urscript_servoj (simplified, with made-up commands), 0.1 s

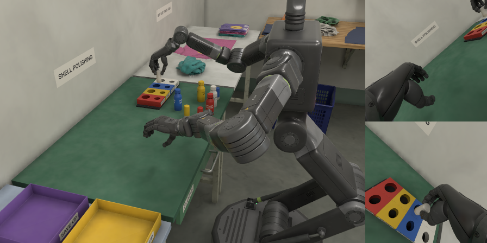R joints 49 29 -22 82 34 -78 9, 628 -282 896, 5 0 -100, 99 11 5, 17, tips 15 31 124, 21 63 126, 4 63 126, -12 58 122, -28 59 110. L joints 62 81 -95 133 -17 -41 95, 425 256 871, 47 -12 -87, -85 22 -49, 51, tips 15 -14 124, 21 -80 126, 4 -79 126, -12 -80 121, -28 -82 109. Torso joints 272. Base. Camera 11 1246 1553, 27 -83 -50, -95 -30 -1
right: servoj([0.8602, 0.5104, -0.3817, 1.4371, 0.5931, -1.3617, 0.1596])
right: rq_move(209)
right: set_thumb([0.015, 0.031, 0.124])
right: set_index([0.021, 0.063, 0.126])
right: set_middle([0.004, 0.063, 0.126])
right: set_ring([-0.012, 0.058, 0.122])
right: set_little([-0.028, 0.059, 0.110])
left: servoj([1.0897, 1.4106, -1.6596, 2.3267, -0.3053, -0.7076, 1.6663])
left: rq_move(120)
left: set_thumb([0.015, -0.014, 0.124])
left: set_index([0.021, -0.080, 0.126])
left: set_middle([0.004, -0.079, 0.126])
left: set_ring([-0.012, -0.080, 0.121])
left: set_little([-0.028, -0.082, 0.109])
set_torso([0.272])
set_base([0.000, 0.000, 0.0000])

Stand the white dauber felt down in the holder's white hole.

right: servoj([0.8143, 0.5703, -0.3405, 1.4827, 0.6188, -1.3666, 0.1592])
right: rq_move(248)
right: set_thumb([0.015, 0.042, 0.121])
right: set_index([0.021, 0.055, 0.123])
right: set_middle([0.004, 0.059, 0.124])
left: set_thumb([0.015, -0.013, 0.124])
left: set_middle([0.004, -0.080, 0.126])
left: set_ring([-0.012, -0.081, 0.121])
left: set_little([-0.027, -0.082, 0.109])
set_base([0.000, 0.000, -0.0001])
